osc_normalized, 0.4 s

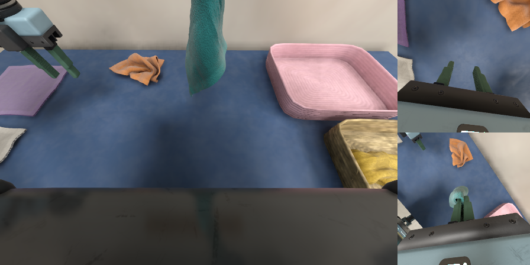R 504 -30 413, 34 30 -89, 89 -42 20, 3. L 517 353 151, 0 -1 -100, 1 -100 1, 46. Base. Head 0 61. Camera 214 0 376, 48 0 -88, 0 -100 0

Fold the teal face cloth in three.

[0.000, 0.011, 0.007, 0.187, 0.118, -0.380, 1.00, 0.000, 0.000, 0.000, 0.000, 0.000, 0.000, 0.17, 0.000, 0.000, 0.000, 0.000, 0.000]
